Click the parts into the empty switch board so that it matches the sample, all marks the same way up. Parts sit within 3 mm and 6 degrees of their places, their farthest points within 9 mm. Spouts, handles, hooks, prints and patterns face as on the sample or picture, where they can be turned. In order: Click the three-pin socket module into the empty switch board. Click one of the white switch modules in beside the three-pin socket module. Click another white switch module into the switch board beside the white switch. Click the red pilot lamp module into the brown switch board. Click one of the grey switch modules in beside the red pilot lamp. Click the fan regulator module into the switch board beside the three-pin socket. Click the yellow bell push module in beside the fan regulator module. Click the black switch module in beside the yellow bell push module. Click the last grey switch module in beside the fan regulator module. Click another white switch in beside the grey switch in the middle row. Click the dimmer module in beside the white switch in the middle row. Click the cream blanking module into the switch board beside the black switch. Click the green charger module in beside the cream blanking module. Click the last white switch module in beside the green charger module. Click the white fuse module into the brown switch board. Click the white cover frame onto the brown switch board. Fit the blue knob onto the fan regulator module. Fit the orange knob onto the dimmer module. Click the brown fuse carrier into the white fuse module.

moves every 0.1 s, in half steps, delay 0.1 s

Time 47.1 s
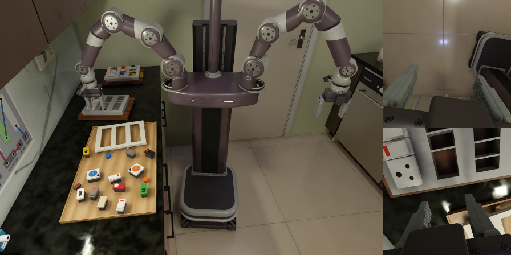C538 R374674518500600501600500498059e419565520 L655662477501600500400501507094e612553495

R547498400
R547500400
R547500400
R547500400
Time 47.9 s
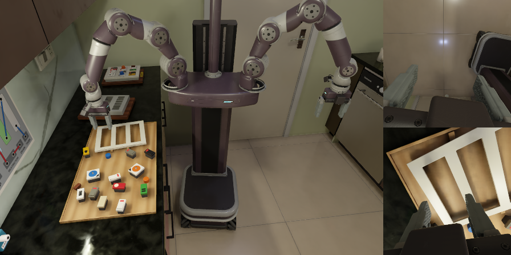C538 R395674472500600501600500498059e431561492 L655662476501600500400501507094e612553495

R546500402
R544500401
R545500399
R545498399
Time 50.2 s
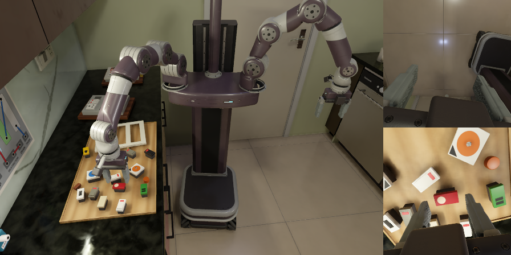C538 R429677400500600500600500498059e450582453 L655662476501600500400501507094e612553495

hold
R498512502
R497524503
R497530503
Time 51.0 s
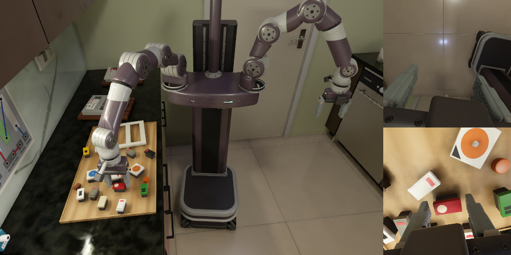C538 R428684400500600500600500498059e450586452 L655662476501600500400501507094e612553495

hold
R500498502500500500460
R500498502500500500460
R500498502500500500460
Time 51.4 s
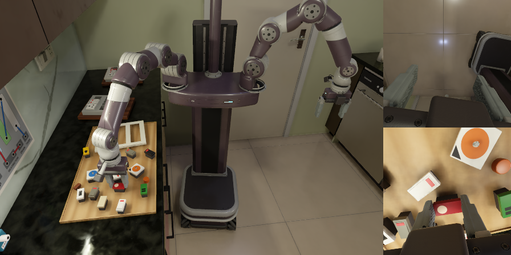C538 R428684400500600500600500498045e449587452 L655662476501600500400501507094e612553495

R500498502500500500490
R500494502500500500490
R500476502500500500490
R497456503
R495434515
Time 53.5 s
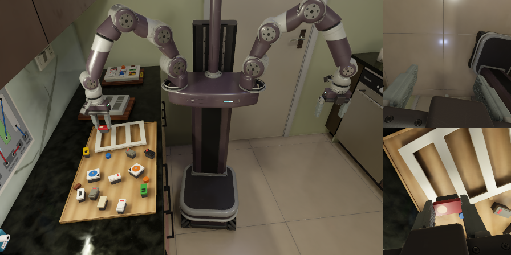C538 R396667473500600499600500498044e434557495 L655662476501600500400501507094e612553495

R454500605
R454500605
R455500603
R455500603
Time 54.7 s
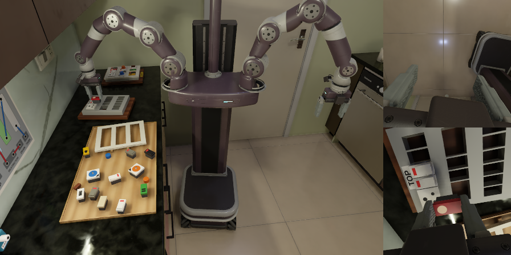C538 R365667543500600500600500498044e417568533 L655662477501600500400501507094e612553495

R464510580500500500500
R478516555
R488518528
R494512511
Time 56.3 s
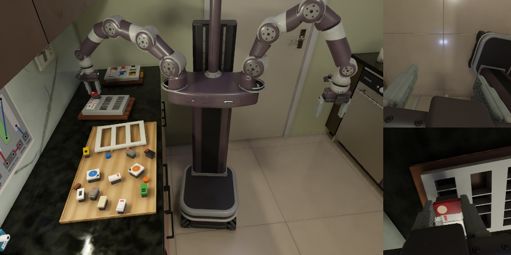C538 R358672558500600500600500498044e413577540 L655662477501600500400501507094e612553495

R500516500
R500514500
R502510498
R502504498
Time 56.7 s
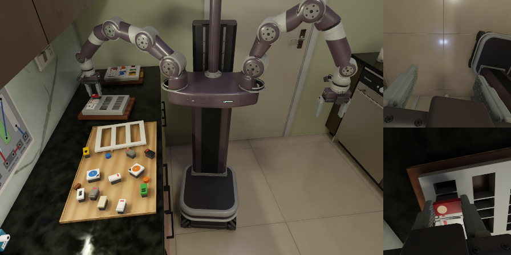C538 R358675558500600500600500498044e412579541 L655662477501600500400501507094e612553495

hold
hold
R500508498
R500518498
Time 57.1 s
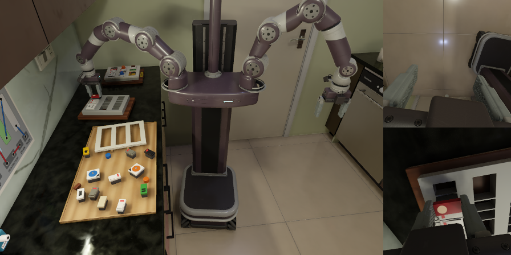C538 R358676558500600500600500498044e412579541 L655662477501600500400501507094e612553495

R500526498
R502534498
R500532498
R503536497
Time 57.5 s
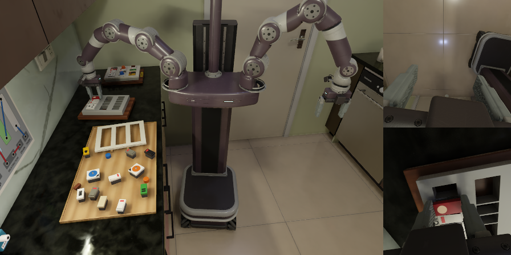C538 R358679559500600500600500498044e411581541 L655662477501600500400501507094e612553495

hold
R502524498
R500510498
R500496498
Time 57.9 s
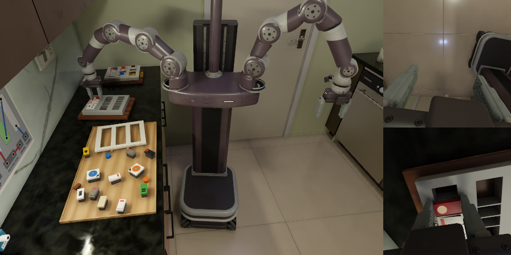C538 R358680559499600500600501498044e411582541 L655662477500600500400501507094e612553495

R500494498
hold
hold
R500494498500500500510
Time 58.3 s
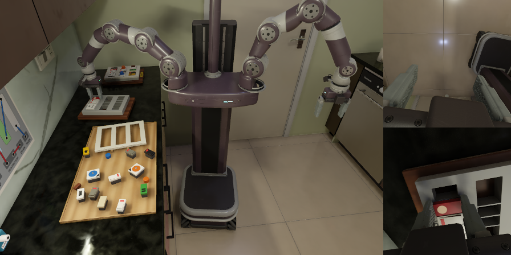C538 R358680559500600500600500498044e411582541 L655662477501600500400501507094e612553495

R502494498500500500509
R502494498
hold
R502496498
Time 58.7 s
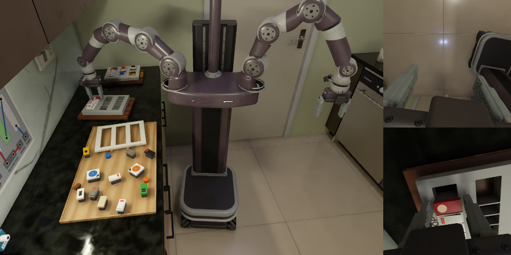C538 R358680558499600500600501498053e411581541 L655662477501600500400501507094e612553495

R503482495
R509466486500498498506
R528468455500490498500
R549480425500480500500
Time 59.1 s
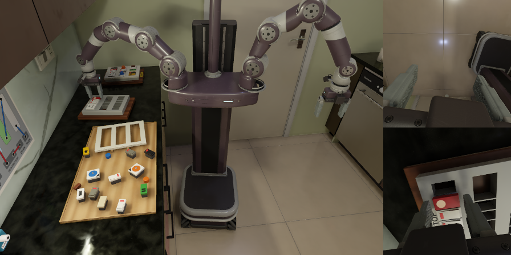C538 R359676557500600500600500499055e412578540 L655662477501600500400501507094e612553495

R559490409500466500500
R562496405498452500500
R562498405498438498500
R562500405498430498500
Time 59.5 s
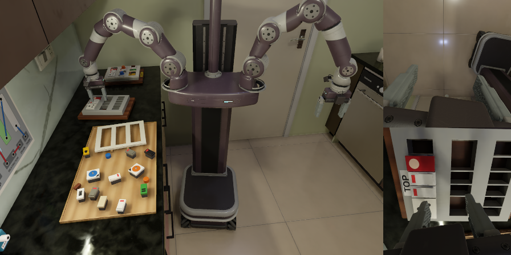C538 R371674539499600501597501523059e419567530 L655662477501600500400501507094e612553495

R561500407498426498500
R561500407498424498500
R561500407498426498500
R562500405498426500500
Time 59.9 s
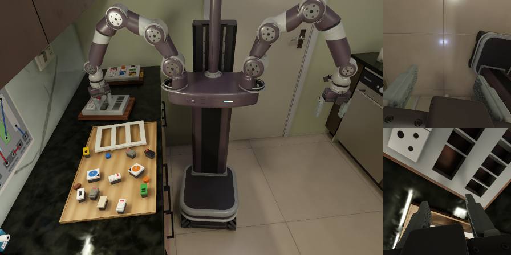C538 R385674516500600501566499575059e427560516 L655662477501600500400501507094e612553495

R562500405498424500500
R559498407498426498500
R559500407498426498500
R559500407498426498500
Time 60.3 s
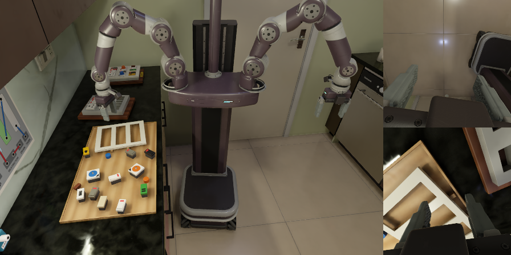C538 R398674496499600501517499599059e434557504 L655662477501600500400501507094e612553495

R559500407498426498500
R559500409498424498500
R561500407497424497500
R559500407497426497500
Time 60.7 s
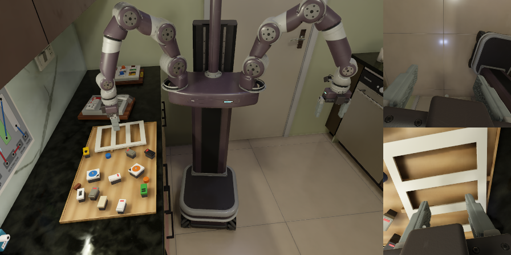C538 R411674476499600501462499592059e441556493 L655662476501600500400501507094e612553495

R559500407498432498500
R559502409498438498500
R553506415498450498500
R545510426498464500500
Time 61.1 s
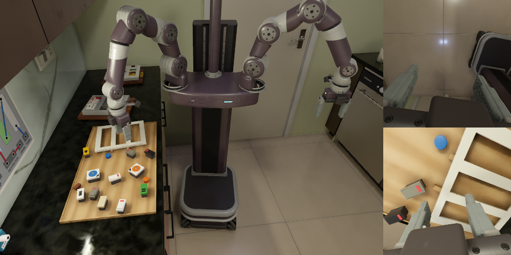C538 R423674458500600501426499567059e446557484 L655662476501600500400501507094e612553495

R529516451498480500500
R515518477
R506512491498498498500
hold
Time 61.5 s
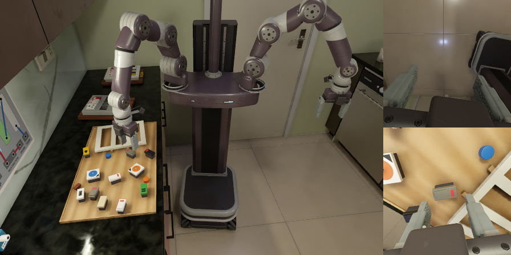C538 R430677447500600501415499553059e450561476 L655662476501600500400501507094e612553495

hold
hold
hold
R500500502
R499500504
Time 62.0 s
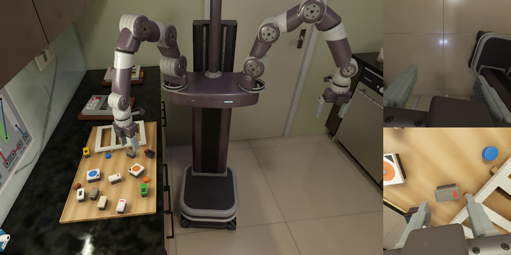C538 R430677447500600501415500553059e450561476 L655662476501600500400501507094e612553495

R497500503
hold
hold
hold
R500512502
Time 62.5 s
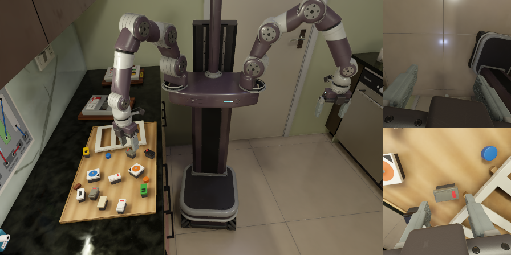C538 R430678447500600501415500553059e449561476 L655662476501600500400501507094e612553495

R500526500498500500500
R500532500
R500530502
R500520502
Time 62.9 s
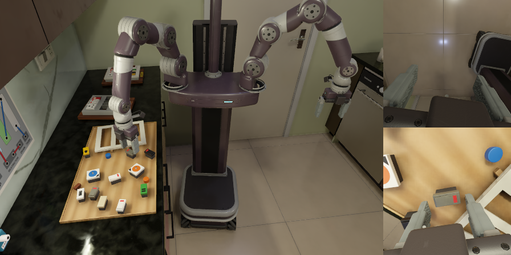C538 R430683447500600500415500553059e447565473 L655662476501600500400501507094e612553495

hold
hold
R500498502500500502460
R500500502500500500460
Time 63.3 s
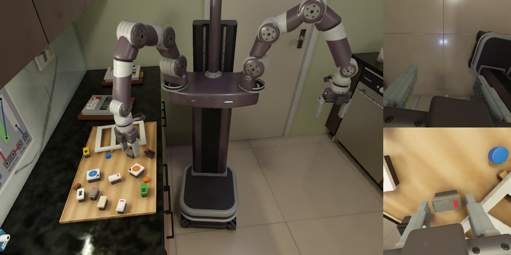C538 R430685447500600500415500553059e447566473 L655662476501600500400501507094e612553495

R500500500500500500460
R500500500500500500490
R500496502500500500490
R500480502500500500490
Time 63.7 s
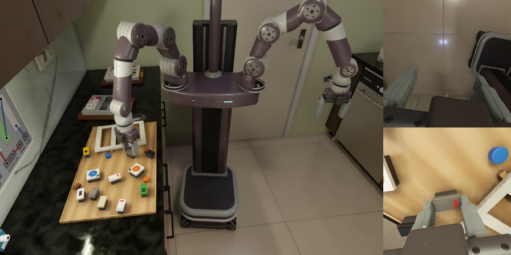C538 R430685447500600500415500553045e447566473 L655662476501600500400501507094e612553495

R498460502
R494438507
R489424520
R473438547500498498500
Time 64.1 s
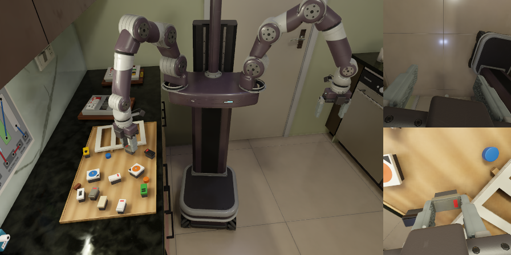C538 R430677447499600500415500553045e450560477 L655662476501600500400501507094e612553495

R457462575500496498500
R448482587502492500500
R445496590502490500500
R445500592502488500500
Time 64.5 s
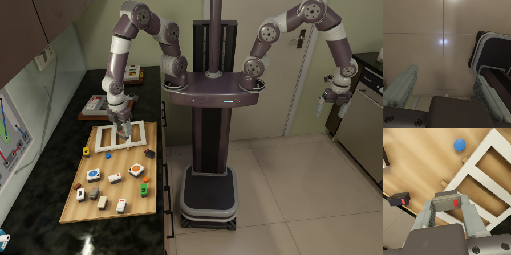C538 R420667463500600499413501549045e447552492 L655662477501600500400501507094e612553495

R445500592502486500500
R445500592502486500500
R445500592502486500500
R445500592502486502500
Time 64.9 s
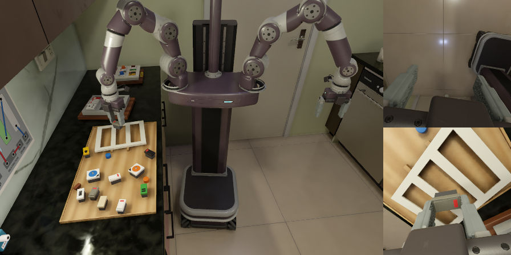C538 R408667483501600499408501540045e440552502 L655662476501600500400501507094e612553495

R445502592502486502500
R445502592502486500500
R445500592502486500500
R445500592502486500500
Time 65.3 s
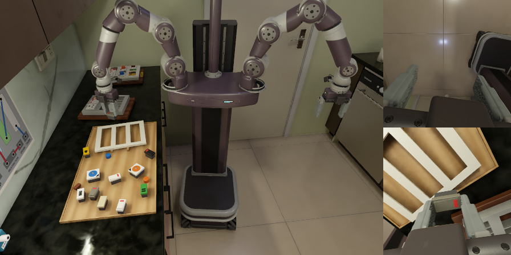C538 R396668502500600499405501530045e434554512 L655662477501600500400501507094e612553495

R445500590502486500500
R445500590502488500500
R445500592502486502500
R445502592502486502500
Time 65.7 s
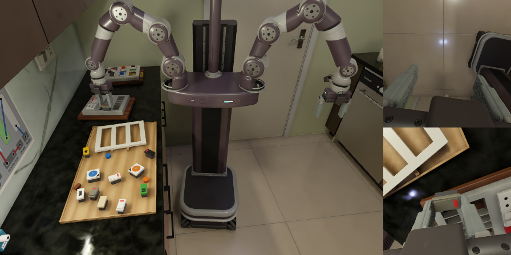C538 R386667520501600499402501522045e429557520 L655662477501600500400501507094e612553495

R445502592502486500500
R445502590502486500500
R445500590502486502500
R445500592502488502500
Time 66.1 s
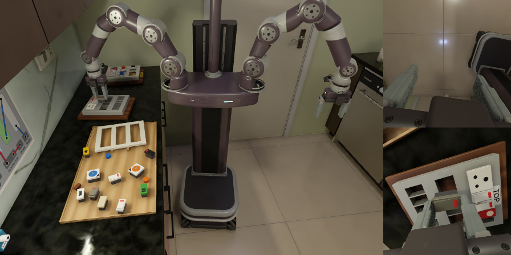C538 R374668539501600499401501511045e422563530 L655662477501600500400501507094e612553495

R445502590502490500500
R451508581502492500500
R458512569502494502500
R474516545
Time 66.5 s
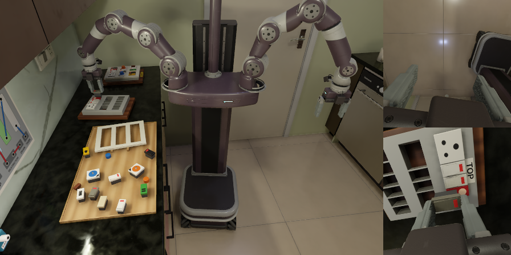C538 R361669560501600499400501503045e415575542 L655662477501600500400501507094e612553495

R487516522
R494510507
hold
hold
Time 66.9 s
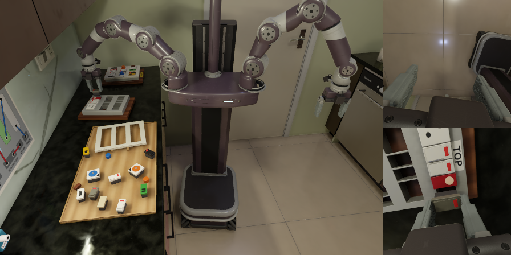C538 R358671565500600499400500502045e413578544 L655662477501600500400501507094e612553495

hold
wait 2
R503498497
hold
hold
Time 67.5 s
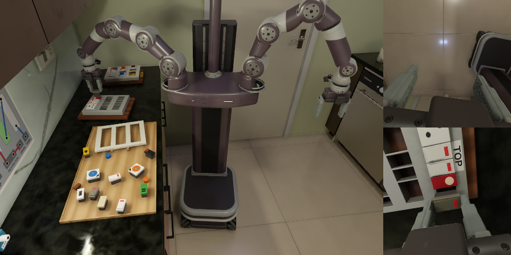C538 R359671565500600500400500502045e413578544 L655662477501600500400501507094e612553495

hold
R500506498
R500512498
R500514500
R500516500
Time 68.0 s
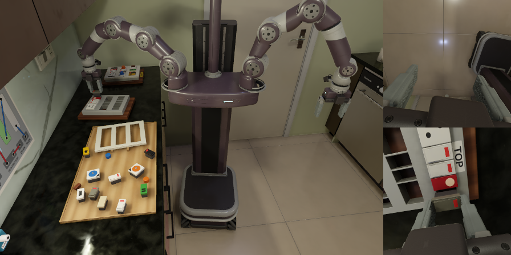C538 R359673564500600499400500502045e413579544 L655662477501600500400501507094e612553495

R502514498
R502512498
hold
hold
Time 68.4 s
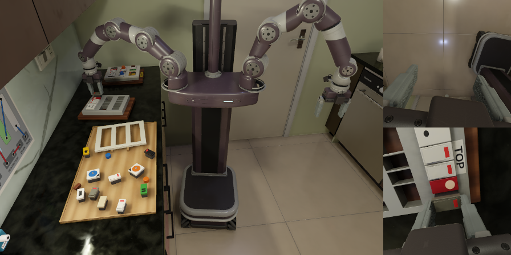C538 R359677565500600500400500502045e412581544 L655662477501600500400501507094e612553495

hold
R500508498
R500518498
R500526498
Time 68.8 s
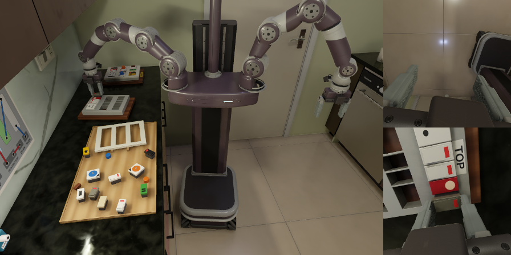C538 R358677565500600500400500502045e412581544 L655662477501600500400501507094e612553495

R502532498
R502530498
R503536497500500498500
hold
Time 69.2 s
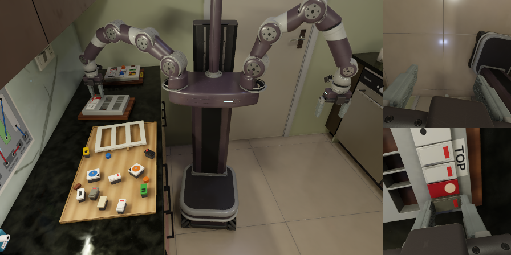C538 R358681565499600500400499502045e411584545 L655662477500600500400500507094e612553495

R502524498
R502510498
R502496498
R502494498
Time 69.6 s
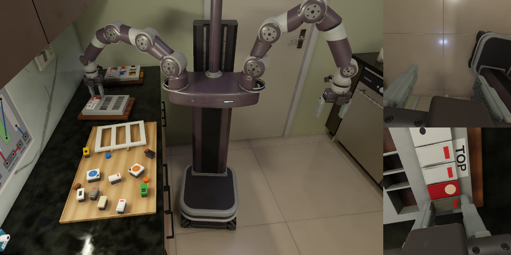C538 R358681565499600500400499502045e411583545 L655662477501600500400501507094e612553495

hold
hold
R500494498500500498510
R500494498500500498509
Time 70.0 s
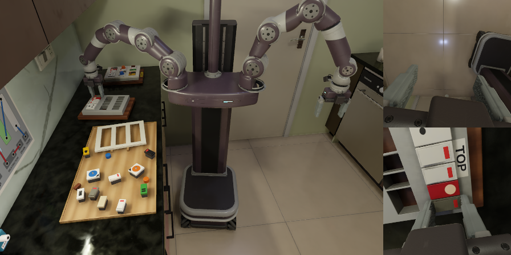C538 R358681565499600500400499502045e411583545 L655661477501600500400501507094e612553495

hold
hold
R502496498
R503480495
